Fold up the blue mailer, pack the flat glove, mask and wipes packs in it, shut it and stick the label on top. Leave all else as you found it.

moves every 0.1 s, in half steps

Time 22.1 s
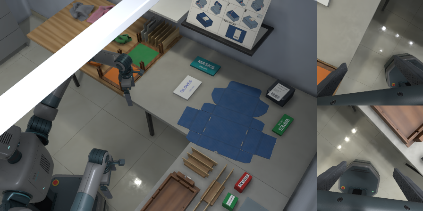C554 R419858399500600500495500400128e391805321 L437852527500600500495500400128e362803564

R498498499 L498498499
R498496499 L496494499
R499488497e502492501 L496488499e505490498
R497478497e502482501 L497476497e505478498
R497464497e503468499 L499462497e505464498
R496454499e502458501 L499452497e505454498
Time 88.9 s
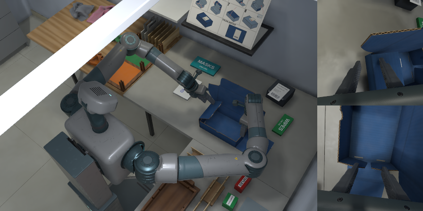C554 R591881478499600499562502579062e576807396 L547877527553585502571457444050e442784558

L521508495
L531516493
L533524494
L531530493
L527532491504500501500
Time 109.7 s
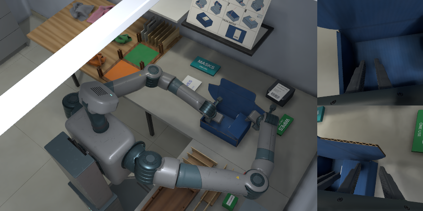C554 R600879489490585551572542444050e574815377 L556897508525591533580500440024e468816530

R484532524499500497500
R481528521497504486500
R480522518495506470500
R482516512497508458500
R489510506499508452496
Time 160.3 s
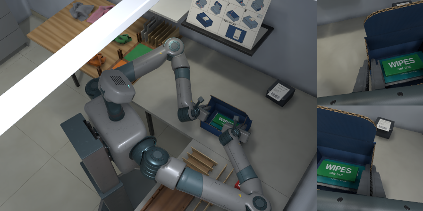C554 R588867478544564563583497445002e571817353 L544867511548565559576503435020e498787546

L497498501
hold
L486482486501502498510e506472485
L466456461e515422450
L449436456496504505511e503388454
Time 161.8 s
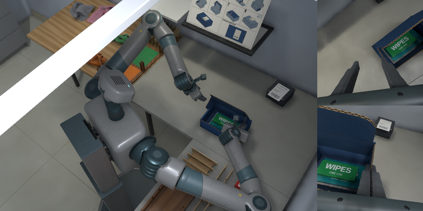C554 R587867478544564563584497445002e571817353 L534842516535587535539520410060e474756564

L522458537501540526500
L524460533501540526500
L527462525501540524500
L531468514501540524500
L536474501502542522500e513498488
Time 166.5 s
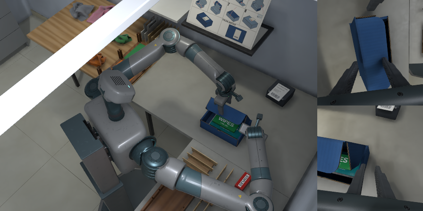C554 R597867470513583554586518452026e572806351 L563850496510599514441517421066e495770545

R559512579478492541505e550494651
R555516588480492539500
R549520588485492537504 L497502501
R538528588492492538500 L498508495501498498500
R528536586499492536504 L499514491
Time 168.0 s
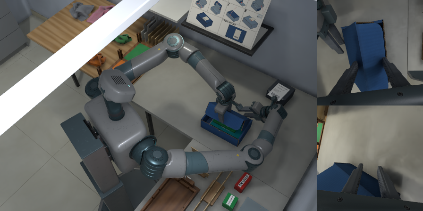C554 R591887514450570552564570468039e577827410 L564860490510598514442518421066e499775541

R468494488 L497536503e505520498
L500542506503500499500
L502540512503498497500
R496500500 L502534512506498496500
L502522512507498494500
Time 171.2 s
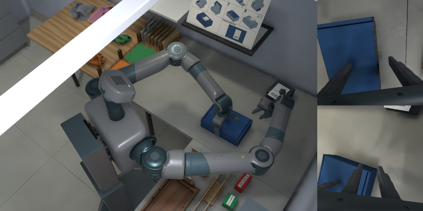C554 R608870496477590536579539453039e582807399 L560881486507599509443511418100e501788540

R512472458478504463500e504442474 L496506500
R513480477487494463500e503456488 L496480500
R515492500497484464500 L496454500499498502497
R515500517503476465500 L498434506498492499500
R516502524508474464500 L498432510498484499494e491458507
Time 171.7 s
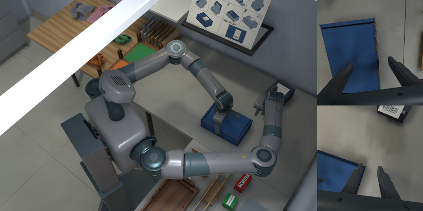C554 R612868494500595530590513458039e582799394 L560874486506599509445510417091e501786540

R516502526508472464500 L497448518497474497500
R516502526509472465500 L497464525498466495493
R516502526509472465500 L496480526498460495500
R516502526509472465500 L497488529498456495493
R516500526509472465500 L497490529498454495500
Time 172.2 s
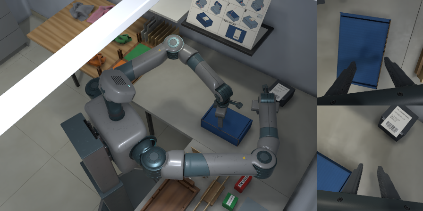C554 R616869499517591538597490478039e582800392 L560868491507599509470510405077e498780544

R516500526510472463500 L495490530498454495494
R513500527510472463500 L495490530498456495500
R513500527509472465500 L495490530498456495493e490492513
R513500527508472464500 L496490531498456495500
R513500527508472464497 L497490529497456497493
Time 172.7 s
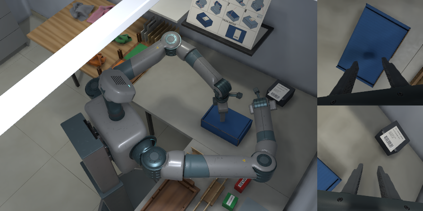C554 R620869505532582548594465497039e582803390 L560866498508599509504509400057e495778548

R513500527510474463500 L497492529497456497500
R513498527510472463500 L496492531498454495494
R513496527509472465500 L495490530498454495500
R511496526509472465500e498520495 L495490530498454495493
R511498528509472465500e498520499 L495490530498456495500
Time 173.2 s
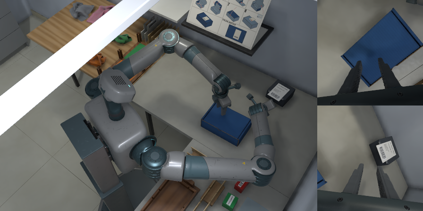C554 R624869511540568561580441513036e581807387 L560865504508599510538506408044e493777552

R511498528509472465500 L496490531498456495493
R511498528510472463500 L496492531498456495500e489492511
R509498525510472463500 L496490531498456495494
R509496525510474463500 L496490531498456495500
R509496525509474465500 L495490528498454495493
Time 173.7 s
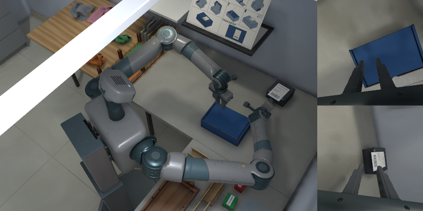C554 R627869516543552574557421523036e581813386 L560863511508599511566503425024e490775555

R507496526509472465500 L495490530498454495500
R506496528509472465500 L495492528498458495500
R507496526510472463500 L496494520499470497500
R506498524509474467500
R502500516505482476500
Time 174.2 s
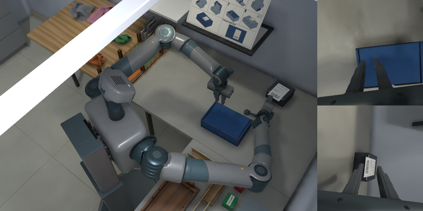C554 R629869522538537585530408527036e579821386 L560862515507599511582500443024e488774557

hold
hold
hold
hold
hold
R508514514507500492496
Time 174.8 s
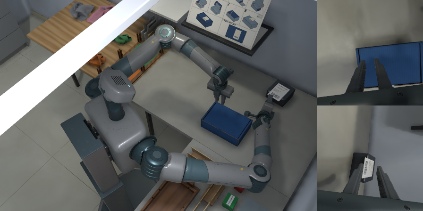C554 R629869523537535586527407527036e579822386 L560862515507599512582501443024e488774557

R519530527514500486494
R527550534520500482500
R534550533521500480500
R533540530517502483500
R533524530511502487496
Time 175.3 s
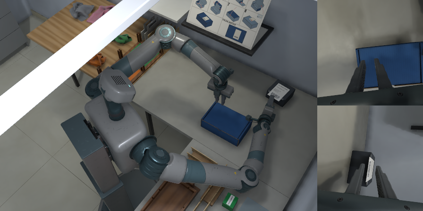C554 R636879530540520590515402515026e571845394 L560862515507599512582501443024e488774557

R532510534508502490500
R530504533507500494500
R520502525
hold
R501496503501502498500
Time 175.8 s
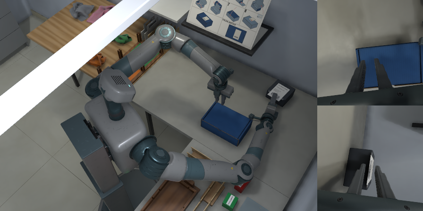C554 R641880535541515590511401511026e568850405 L560862515507599512582501443024e488774557

R499496497501502498493
R496496499
R496496500500500500493
hold
R497498501500500500496
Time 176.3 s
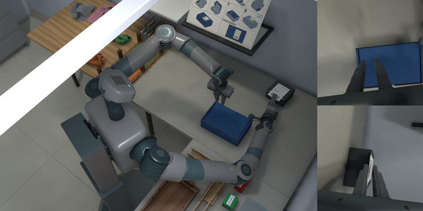C554 R641880535541515590511401511006e568850404 L560862515507599512582501443024e488774557

hold
R498496499500500500497
hold
R496500499
hold
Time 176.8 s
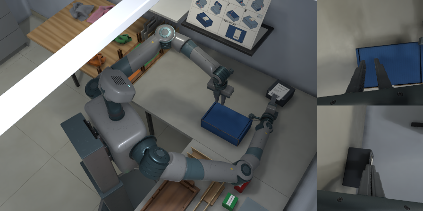C554 R641879535541514590511401511000e568850405 L560862515507599512582501443024e488774557

hold
R497484503493500508500
R497466503486500514500
R492426499483500517500
R483402489483498515500
R464398471487498510500 L496496500
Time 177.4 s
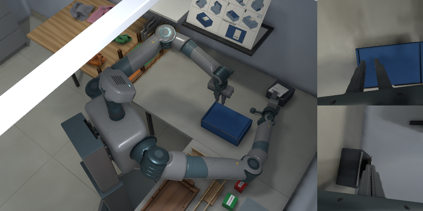C554 R640870535540524589519404518000e576832401 L560862515507599512582501443024e488774557

R444420456491498507500
R421450445495496502500
R406472439497494501500
R395488435500492500500
R390494435500492500500
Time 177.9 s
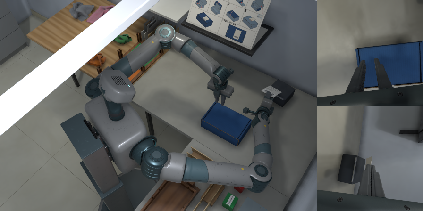C554 R625859523537529588521405523000e579820383 L560862515507599512582501443024e488774557

R388496435502492501500
R388498435501492498500
R388500435501492498500
R388500435501492498500
R388502435502490501500
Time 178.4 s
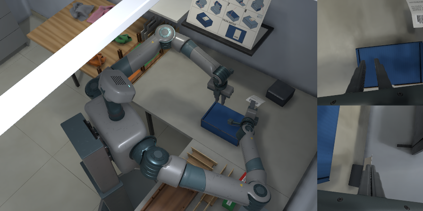C554 R601859509533529590520405524000e574824365 L560862515507599512582501443024e488774557

R391502433
R391504433500492500500
R391506433500492500500
R389512433500492500500e468510438
R395514435500494500500e469510443
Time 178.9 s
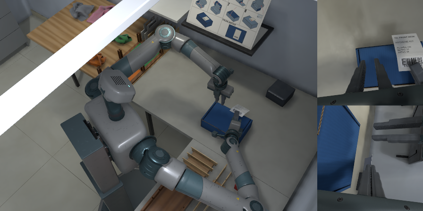C554 R577861495528529592519405525000e567827350 L560862515507599512582501443024e488774557

R425510455
R461504478500496500500
R489500496
hold
hold
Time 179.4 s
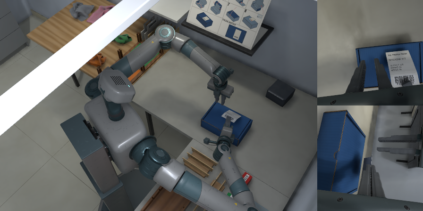C554 R568863489526529592519405525000e565828345 L560862515507599512582501443024e488774557

R494522498
R493546495 L501500498
R492556493 L521512485496502500500
R492548493 L545526468491502505500
R492540493 L563538456488504508500e553554441
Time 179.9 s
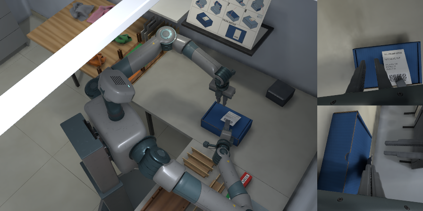C554 R567871488525529592519405525000e562833344 L563864513506599509582500442024e491777554

R494534493 L569542450488504508500e558558428
R495524496 L569542450486504508500e556558423
R494510498 L563540454487502506500e552562424
L544542470492502503500
L521544485
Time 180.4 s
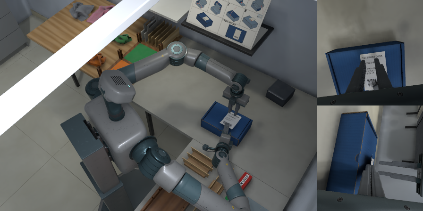C554 R567876487525529592519405525000e561836343 L577874503500600500581501441024e502789539

L503542497
L497536501
L497524501
R497498501500500500512
hold
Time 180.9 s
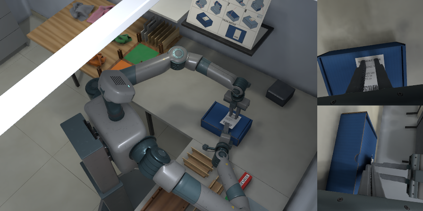C554 R567875487526529592519405525002e561836343 L578880502500600500580500440024e503794538

hold
hold
R497498497
R491492484
R485486468
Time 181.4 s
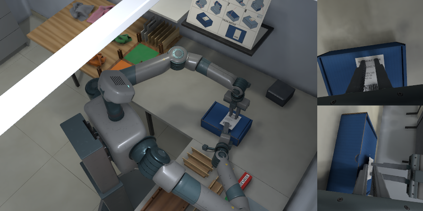C554 R566875486525529592519405525012e560836343 L578880502500600501580500440024e503794538

R481482456
R486482454500500500513 L497506501
R519480452502494501500 L497492501
R559476454503488503518 L493478495
R589478464502484505500 L475476471
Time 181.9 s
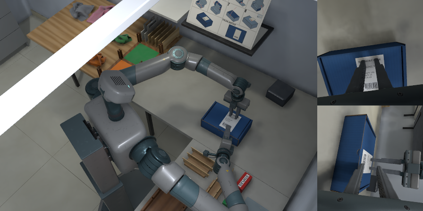C554 R568872476523529593519405525034e556828332 L578879502500600500580500440024e503793538

R598478476502482507506 L457482445e497478503
R600480492499482508500 L458508449e501494498
R602484497497482507505 L476526473e502508494
R605484494496484509500 L492528493e506520491
R605486483494486509505 L498512499
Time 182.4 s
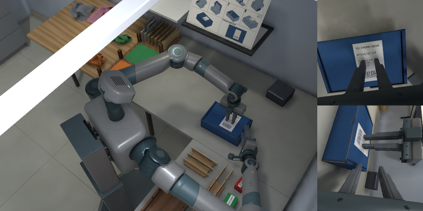C554 R590868473508530595521406528045e560818333 L572880495500600501580500440024e502791539

R605486473494488509500 L498490499
R598486470494490509500 L493476495
R567490477495494507500 L475474471
R532492489 L457482446
L458508449
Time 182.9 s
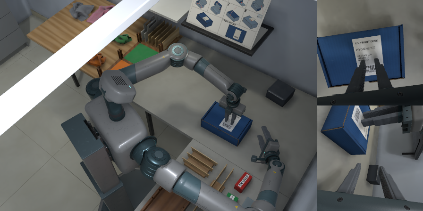C554 R609866468500533594524409532050e564814337 L570877490500600500580500440024e502789539

R498496499 L475526471
L490528492e506516491
L498512499
L499476502
L494448504498500499507
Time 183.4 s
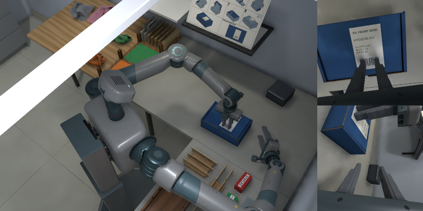C554 R609866468500534594524409533050e564814338 L567880487500600501580500440024e502789538

L472430523
L442434544500500500507
L423442560e450452573
L417448564499500502507e442454576
L417448564e438456575
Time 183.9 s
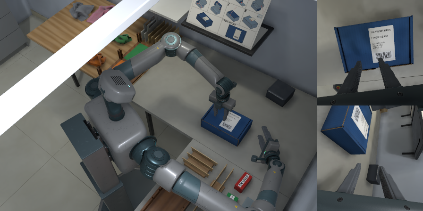C554 R608866468500534594524409533050e564814337 L556867496501600500580500440045e494779551

L417450564499500502508e431460576
L416450566
L416450566500500500507
L416450566
L420452561
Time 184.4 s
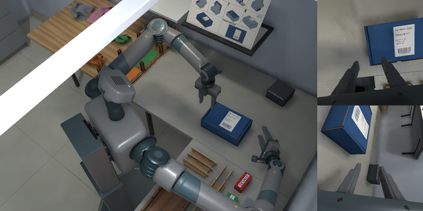C554 R609866468500534594524409533050e564814337 L539856510501600500580499440060e478771568

L442466544
hold
hold
L498498499
hold
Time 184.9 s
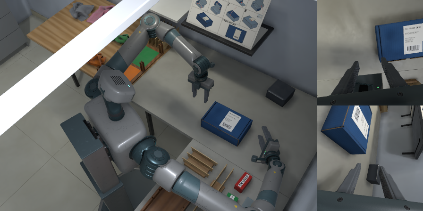C554 R609866468500534594524409533050e564814337 L532852515501600500580500440060e471768573

hold
hold
R495496502
L497498503
hold
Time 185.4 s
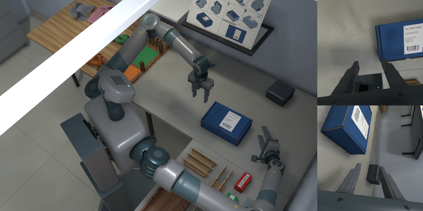C554 R608866468500534594524409533050e564814337 L532852515500600500580500440060e471768573

hold
hold
hold
hold
hold
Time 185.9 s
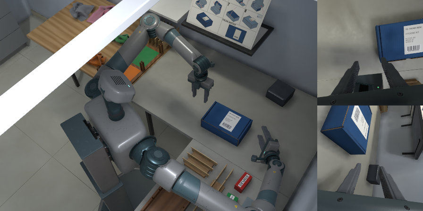C554 R608866468500534594524409533050e564814337 L532852516500600500580500440060e470768573

hold
hold
hold
hold
hold
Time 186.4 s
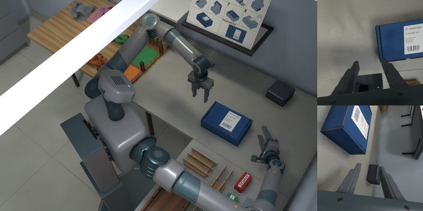C554 R608866468500534594524409533050e564814337 L532852516500600500580500440060e470768573

done
